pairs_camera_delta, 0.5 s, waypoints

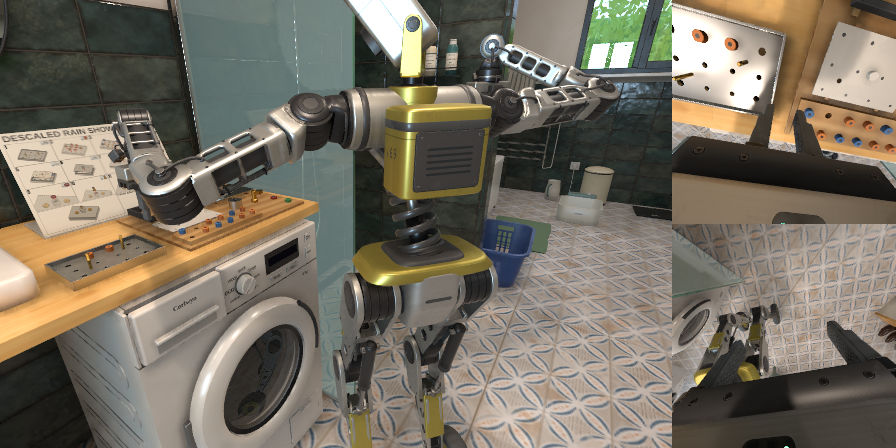R 431 -289 1040, 2 93 37, 97 -11 23, 110. L -436 -27 850, 1 93 37, 57 -31 76, 27. Base. Camera 1257, -2 -93 -37

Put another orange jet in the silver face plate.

R: position x=+0 y=+0 z=+0 | L: position x=+95 y=+16 z=+48 rotation rx=+0.1 ry=+0.2 rz=-0.6 | base forward=+0 left=+0 turn_left=+0.0
